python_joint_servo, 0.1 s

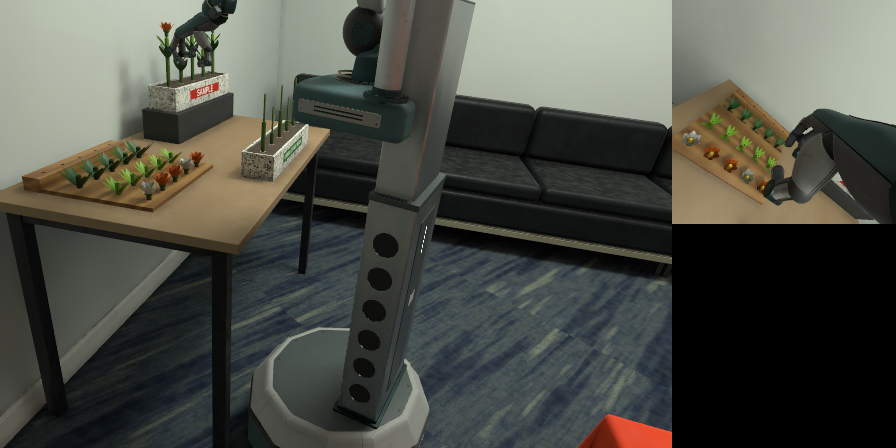R joints -7 9 133 0 -5, 505 64 1096, 1 -5 -100, 98 18 0, 21, tips 17 22 107, 17 72 108, 6 44 74. Torso joints 752. Base. Camera -340 1052 1281, 34 -84 -43, -90 -42 11
arm.servo_j([-0.116, 0.166, 2.327, 0.003, -0.085])
arm.gripper.move(0.021)
arm.move_thumb(0.017, 0.022, 0.107)
arm.move_index(0.017, 0.072, 0.108)
arm.move_middle(0.006, 0.044, 0.074)
torso.move(0.752)
base.move(0.000, 0.000, 0.000)

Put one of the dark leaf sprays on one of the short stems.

arm.gripper.move(0.050)
arm.move_thumb(0.019, 0.001, 0.124)
arm.move_index(0.019, 0.095, 0.125)
arm.move_middle(0.005, 0.062, 0.112)
